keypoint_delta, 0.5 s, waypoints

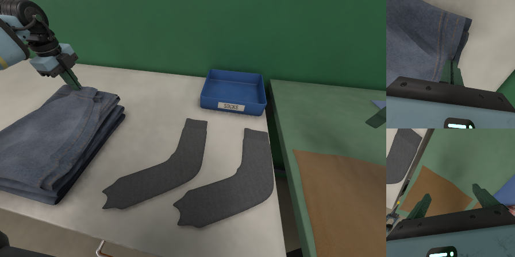R 413 208 265, 2 99 13, 82 -9 57, 100. L -414 285 498, 2 99 14, 22 -14 97, 3. Base. Head 10 45. Camera 1223, 0 71 71, 100 0 0

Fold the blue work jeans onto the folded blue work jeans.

R500500500 L503510520506497521499503492 E500500
